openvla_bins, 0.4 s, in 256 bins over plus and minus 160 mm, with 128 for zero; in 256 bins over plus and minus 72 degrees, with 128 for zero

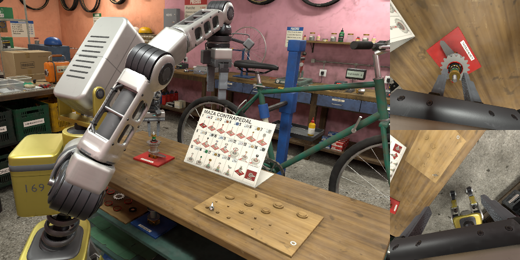R 59 -111 891, -3 95 31, 21 31 -93, 110. L -213 20 1611, -3 95 31, -99 2 -17, 32. Base. Camera 661, 3 -95 -31

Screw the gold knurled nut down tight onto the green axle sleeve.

128 128 128 128 128 128 255 128 128 128 131 51 103 74 128 128 128
